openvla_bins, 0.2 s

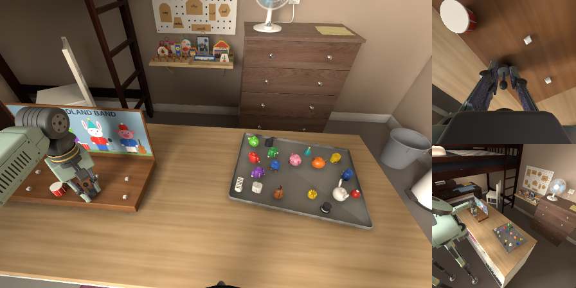R -371 136 611, 0 74 67, 66 -50 56, 22. Base. Head 5 42. Camera 1355, 0 -74 -67

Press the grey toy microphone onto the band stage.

127 129 129 128 126 126 27 128 128 128 128 128
